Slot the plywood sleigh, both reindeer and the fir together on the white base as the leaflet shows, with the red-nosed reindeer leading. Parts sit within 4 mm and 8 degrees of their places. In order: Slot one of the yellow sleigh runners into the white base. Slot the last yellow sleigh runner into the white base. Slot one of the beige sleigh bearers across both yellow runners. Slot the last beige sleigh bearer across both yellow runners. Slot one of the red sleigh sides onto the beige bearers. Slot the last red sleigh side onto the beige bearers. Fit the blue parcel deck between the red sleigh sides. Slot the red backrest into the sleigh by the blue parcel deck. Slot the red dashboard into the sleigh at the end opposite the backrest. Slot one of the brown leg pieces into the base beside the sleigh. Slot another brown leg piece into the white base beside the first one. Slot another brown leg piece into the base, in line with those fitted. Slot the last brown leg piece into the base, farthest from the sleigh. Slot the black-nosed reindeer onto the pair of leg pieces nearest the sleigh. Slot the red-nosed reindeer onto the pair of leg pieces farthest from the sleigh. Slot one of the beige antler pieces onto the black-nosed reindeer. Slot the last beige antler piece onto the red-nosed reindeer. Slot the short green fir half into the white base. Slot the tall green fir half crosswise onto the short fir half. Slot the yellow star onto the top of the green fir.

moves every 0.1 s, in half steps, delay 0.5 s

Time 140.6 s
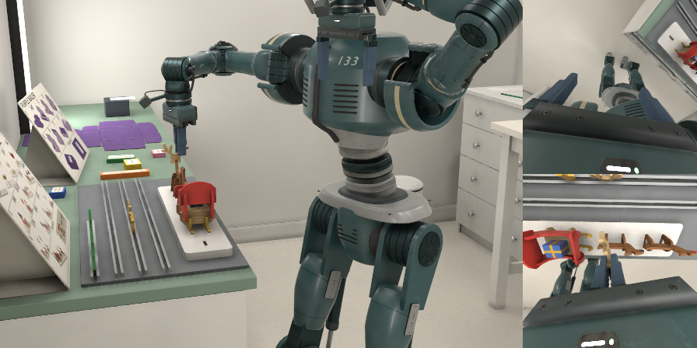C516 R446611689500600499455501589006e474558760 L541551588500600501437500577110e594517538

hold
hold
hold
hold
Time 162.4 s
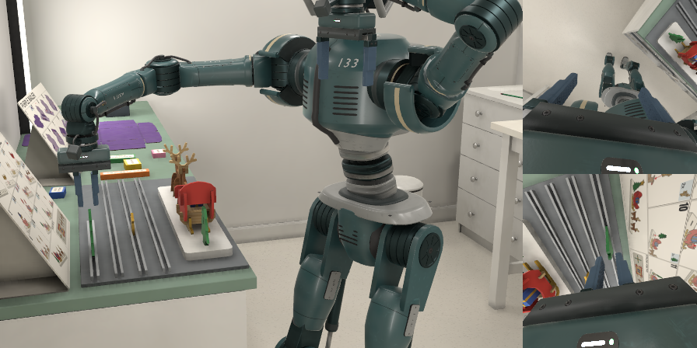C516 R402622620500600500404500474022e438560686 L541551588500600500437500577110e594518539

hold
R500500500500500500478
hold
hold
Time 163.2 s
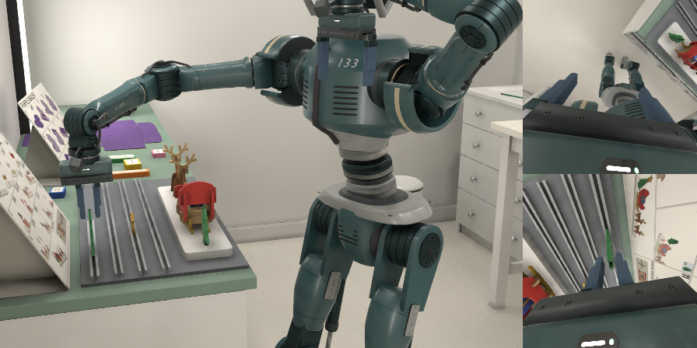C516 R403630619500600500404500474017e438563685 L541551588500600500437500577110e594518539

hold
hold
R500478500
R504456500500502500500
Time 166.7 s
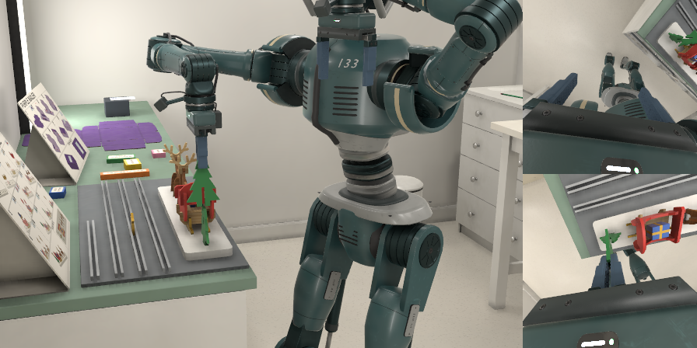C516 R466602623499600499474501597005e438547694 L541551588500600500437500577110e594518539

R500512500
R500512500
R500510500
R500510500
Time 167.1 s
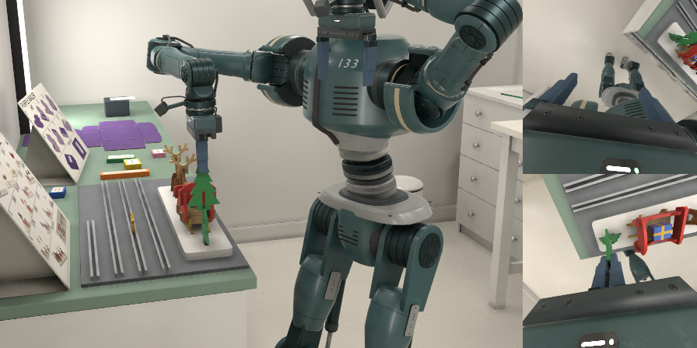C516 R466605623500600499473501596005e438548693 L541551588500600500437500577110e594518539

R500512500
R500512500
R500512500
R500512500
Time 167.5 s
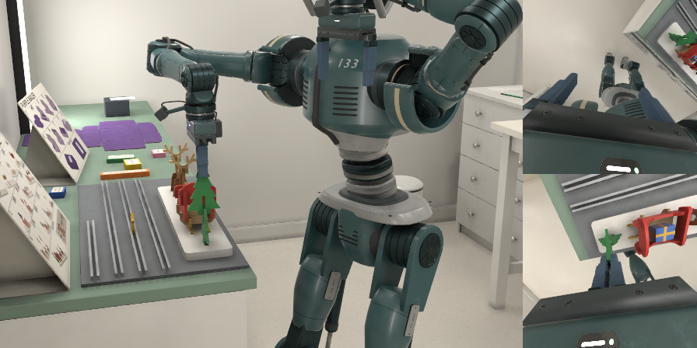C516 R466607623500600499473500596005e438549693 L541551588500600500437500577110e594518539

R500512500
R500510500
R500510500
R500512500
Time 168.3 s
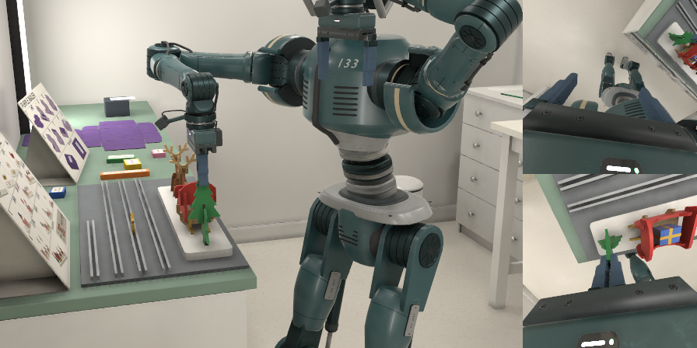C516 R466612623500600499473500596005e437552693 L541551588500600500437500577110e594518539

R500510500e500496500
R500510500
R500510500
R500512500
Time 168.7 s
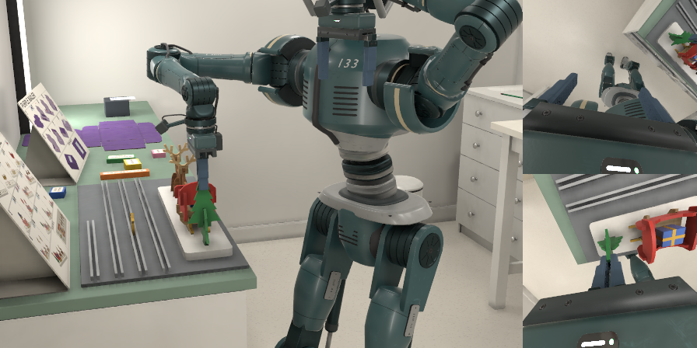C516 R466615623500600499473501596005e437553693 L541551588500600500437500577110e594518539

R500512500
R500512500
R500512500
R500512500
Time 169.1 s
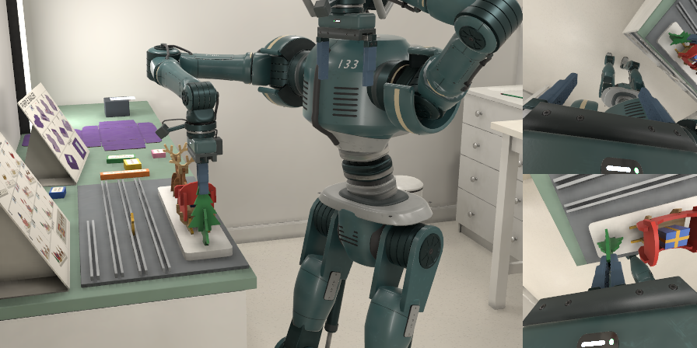C516 R466617623500600499473501596005e437553693 L541551588500600500437500577110e594518539

R500512500
R500512500
R500512500
R498510500
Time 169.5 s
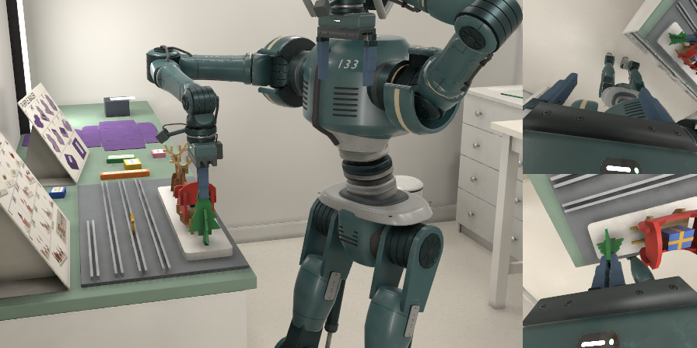C516 R466620623500600499473500596005e437554692 L541551588500600500437500577110e594518539

R498510500
hold
R500502500
hold
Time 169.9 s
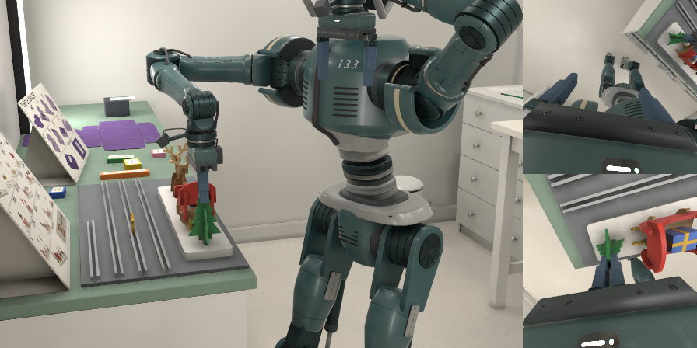C516 R466623623500600499473501596005e437556692 L541551588500600500437500577110e594518539

hold
R500502500500500500517
hold
hold
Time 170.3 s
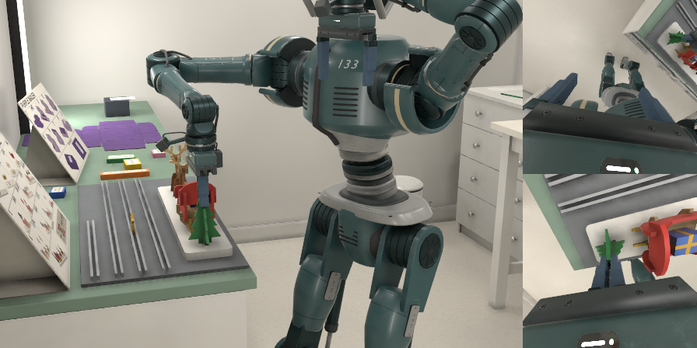C516 R466624623500600499473501596005e437557692 L541551588500600500437500577110e594518539

hold
hold
hold
R500486500
R500462500
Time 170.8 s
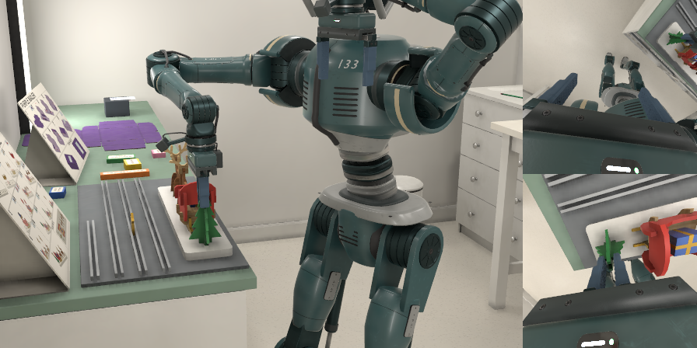C516 R466625623500600499473500596020e437557692 L541551588500600500437500577110e594518539

R489446507500490500500
R468442519500470500500
R443462533500448500500
R422496545500426500500
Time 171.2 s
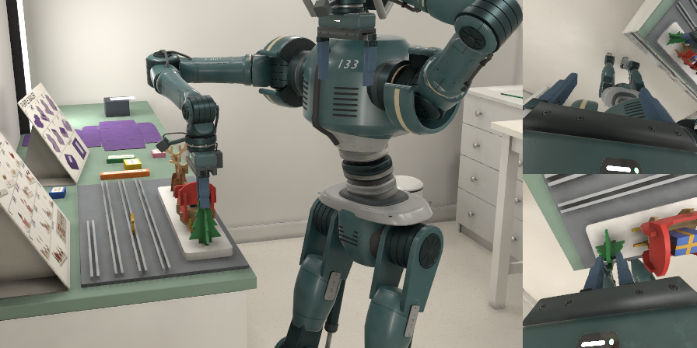C516 R466625624500600500473500596022e437557692 L541551588500600500437500577110e594518539

R409524555500414500500e509512575
R405538557500408500500e512510569
R407542557500408500500
R407546555500410500500
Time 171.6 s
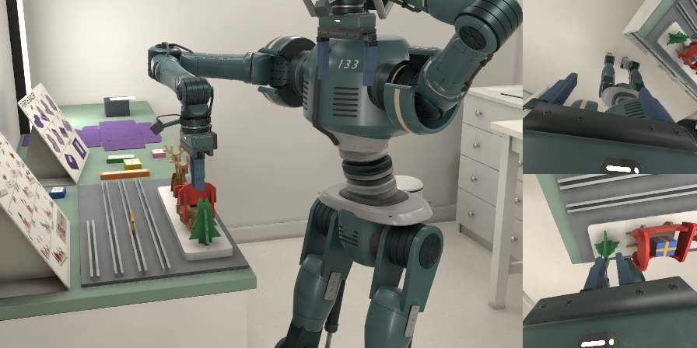C516 R462613626500600499459501591022e437553696 L541551588500600500437500577110e594518539

R409550555498412500500
R414554552498416502500
R430552543500432502500
R454548526500454502500
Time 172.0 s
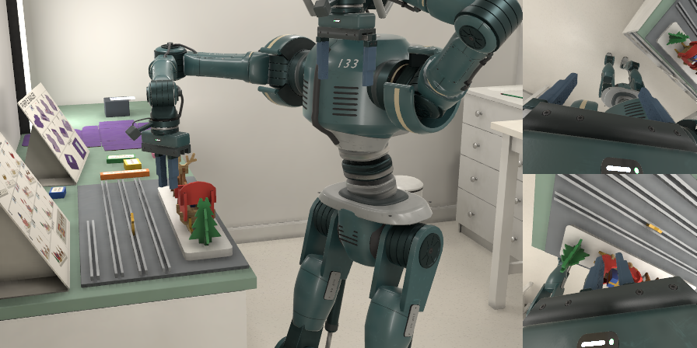C516 R442619638500600500413500549022e439554711 L541551589500600500437500577110e594518539

R477534512500476500500
R490516505500490500500
hold
hold
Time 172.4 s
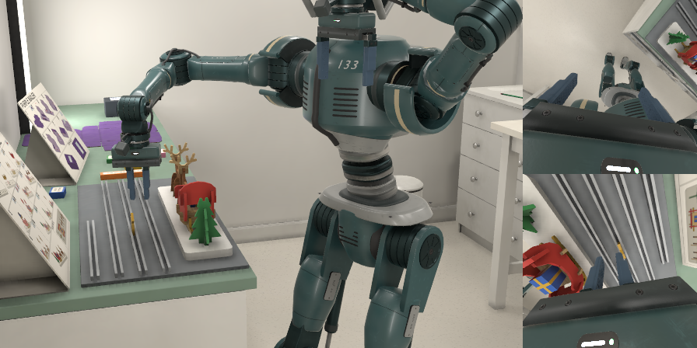C516 R423630650500600500401500489022e442559720 L541550589500600500437500577110e594519539

hold
hold
R502522500e497496494 Le502490496
R502542500
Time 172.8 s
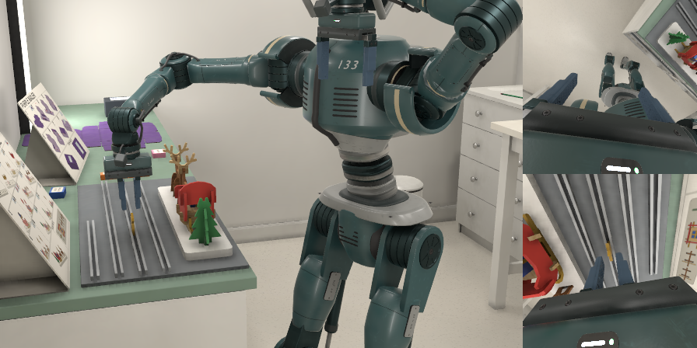C516 R418636652501600500404501473022e442561721 L541551588500600500437500577110e594519539

R500548500
R500542500
R500522500
R502508500
hold
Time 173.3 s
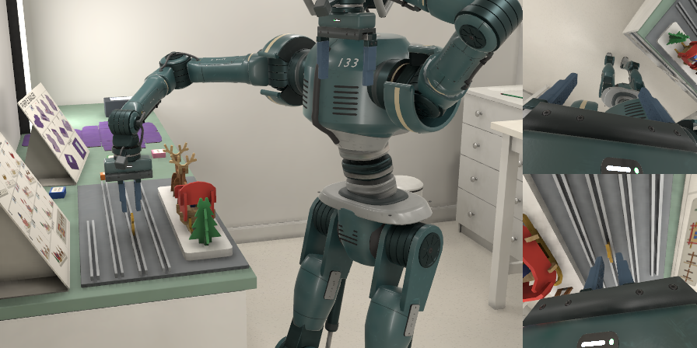C516 R419638652500600500404500474022e442561720 L541550589500600500437500577110e594518539

R500500500500498502478
hold
R500498500500500500500
hold
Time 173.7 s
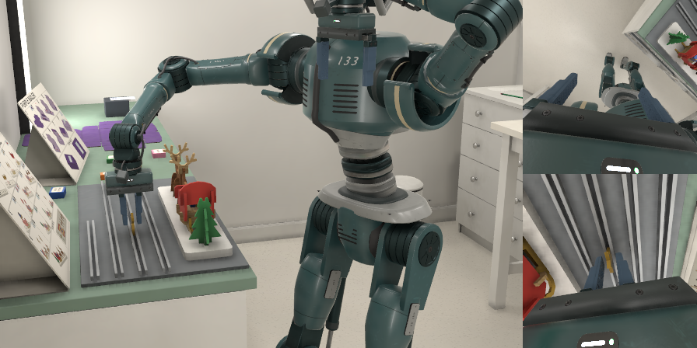C516 R419645652500600500404500474022e442563718 L541551588500600500437500577110e594517538

hold
hold
hold
hold
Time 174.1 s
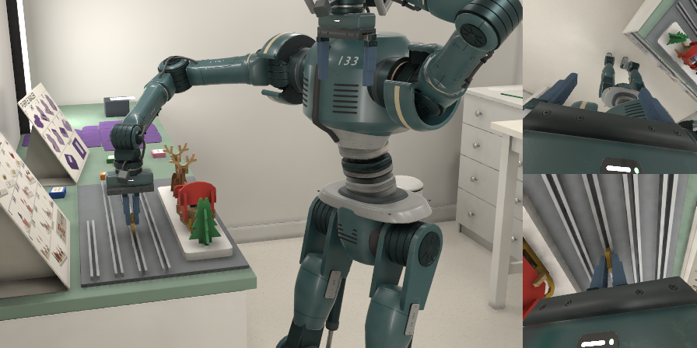C516 R419646652500600500404500473006e442563718 L541551588500600500437500577110e594517538

R500480500
R502458498
R510444495
R521440488
R542436474
R561430462
R572430455
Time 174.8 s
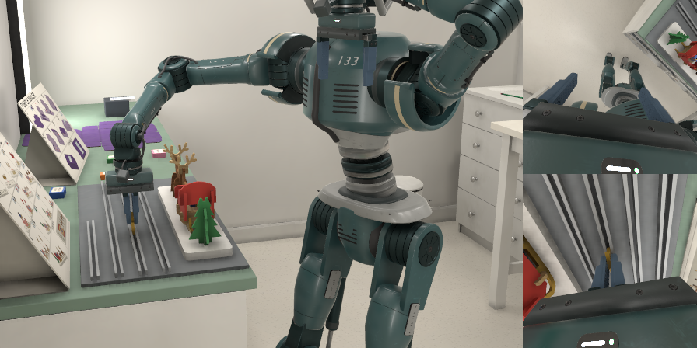C516 R419644652500600500404500473006e442563719 L541551588500600500437500577110e594517538

R576434455e491474471
R578438455e490470459
R582442452 Le500500500
R586446450e489478443
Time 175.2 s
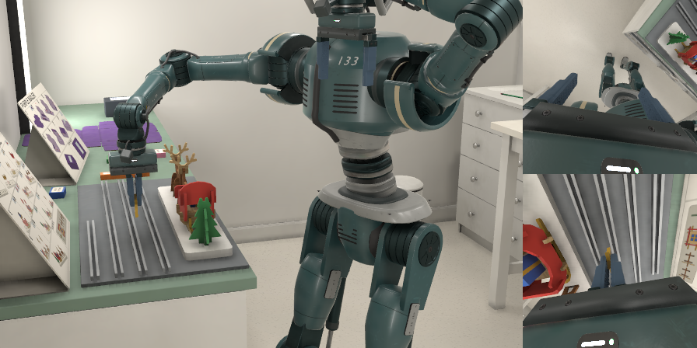C516 R424631649500600500404500473006e442559720 L541551589500600500437500577110e594517538

R586452448e490482433
R586472450e492488430
R580484452e497486424
R555510467
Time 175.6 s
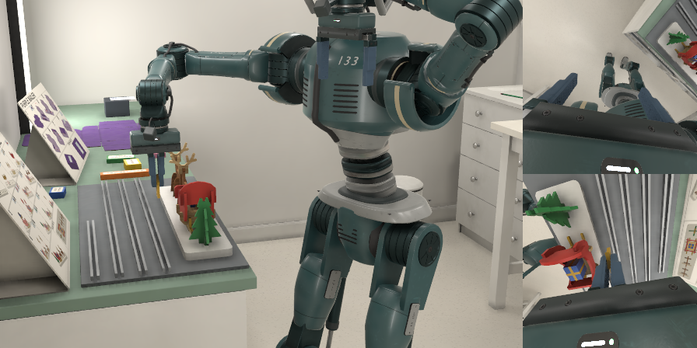C516 R440616639499600500404499473006e440553714 L541551588500600500437500577110e594518539

R527528483
R508524495
R500510500
R500502500
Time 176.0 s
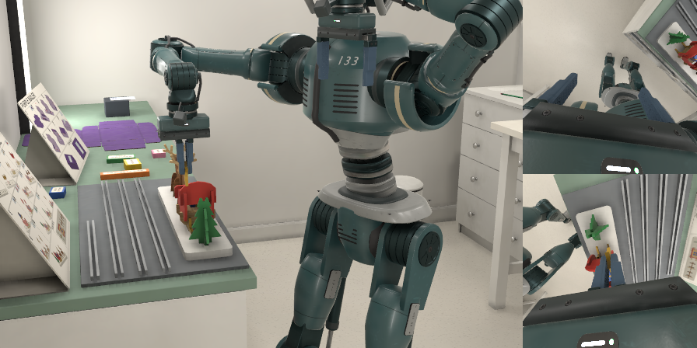C516 R458607628499600500404500473006e438549701 L541551588500600500437500577110e594517538

hold
hold
hold
hold
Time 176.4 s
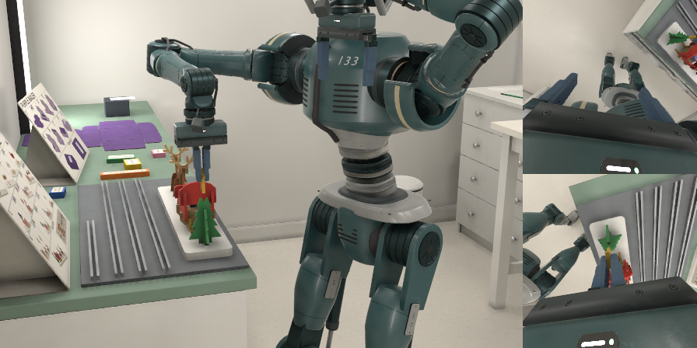C516 R466610624500600500404500473006e437550693 L541551588500600500437500577110e594517538

R500502500
R500506500
R502510502500500502500
R502512502
R500512500
R500512500
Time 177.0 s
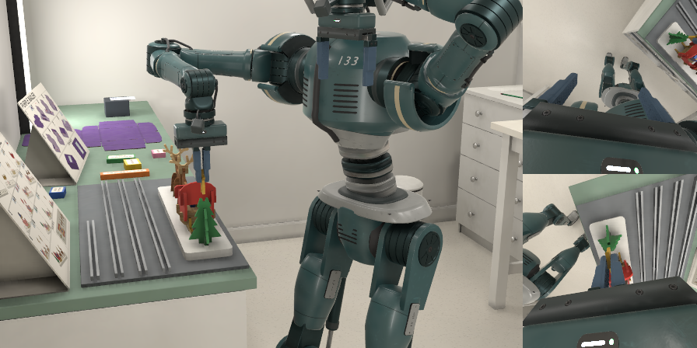C516 R466610624500600500404500473006e437550693 L541551588500600500437500577110e594517538

R500512500
R500512500
R500512500
R500512500
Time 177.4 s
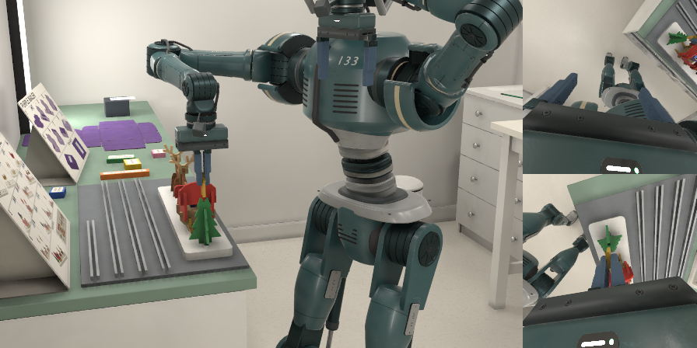C516 R466612624499600500404499473006e437551693 L541551588500600500437500577110e594517538

R500510500
R500510500
R500508500
hold
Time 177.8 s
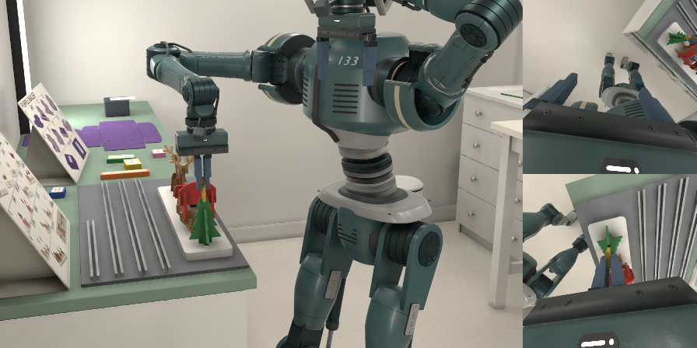C516 R466615624499600500404499473006e437552693 L541551588500600500437500577110e594517538

hold
R500500500500502500516
hold
hold
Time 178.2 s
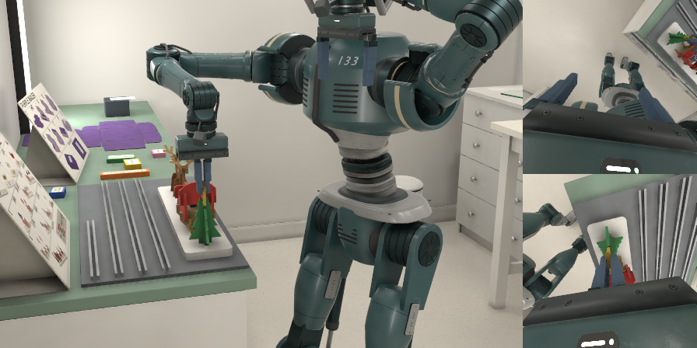C516 R466617624499600500404499473006e437553693 L541551588500600500437500577110e594517538

hold
R500498500
R500482500
R500462500
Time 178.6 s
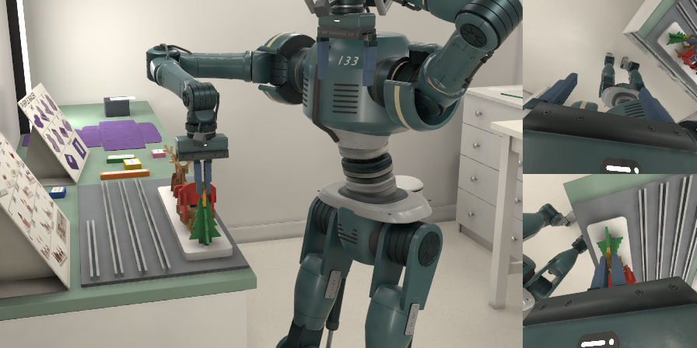C516 R466618624499600500403499474012e437553692 L541551588500600500437500577110e594517538

R500438502
R500418504
R504412520
R508418539e507458537
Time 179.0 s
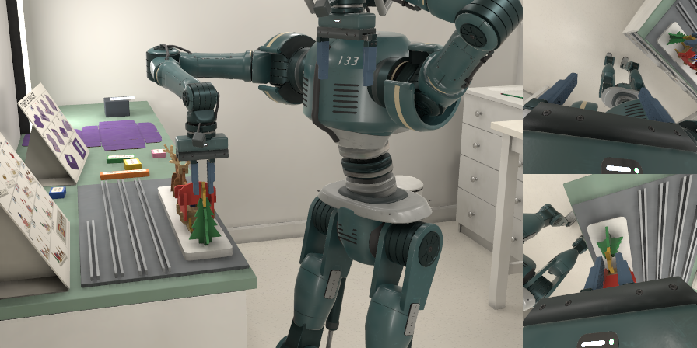C516 R466617624499600500403499474022e437553692 L541551588500600500437500577110e594517538

R512438561
R515460573502498500500
R512480569
R509492553
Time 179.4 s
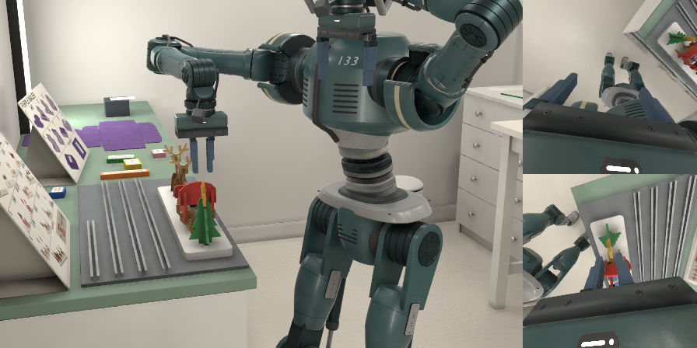C516 R466602625499600500403499474022e438548694 L541551588500600500437500577110e594517538

R507500530
hold
R500500502
R500500500
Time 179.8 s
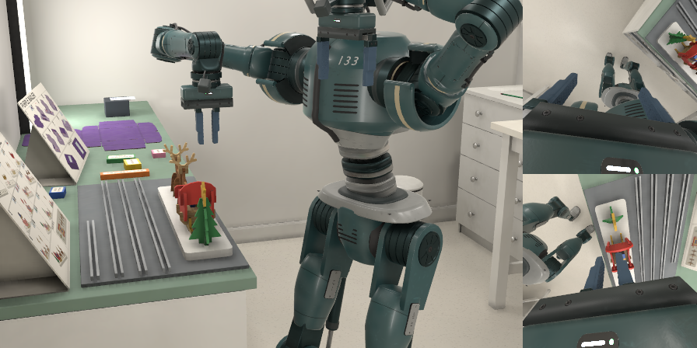C516 R469590638499600500404499473022e439542705 L541551589500600500437500577110e594517538

hold
hold
hold
hold
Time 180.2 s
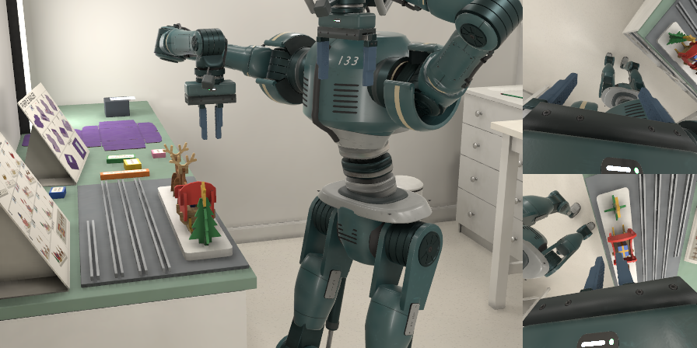C516 R470590643499600500404499473022e441542712 L541551588500600500437500577110e594517538

hold
hold
hold
hold
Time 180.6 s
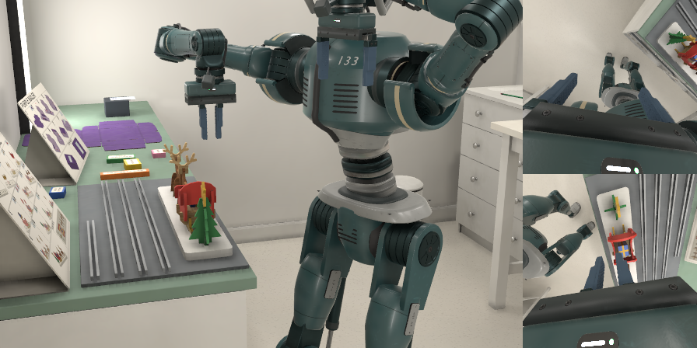C516 R470590643499600500404499473022e441542712 L541551588500600500437500577110e594517538

hold
hold
hold
hold
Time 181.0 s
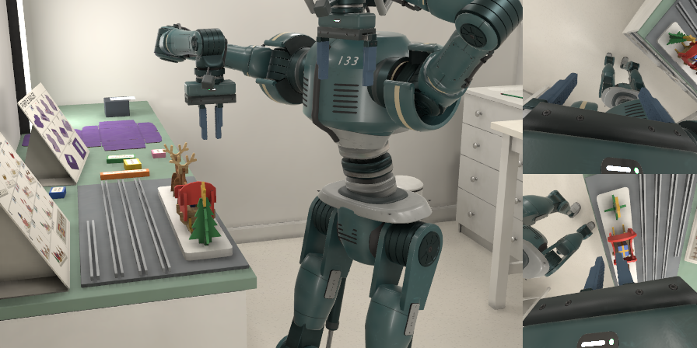C516 R470590643499600500404499473022e441542712 L541551588500600500437500577110e594517538

done
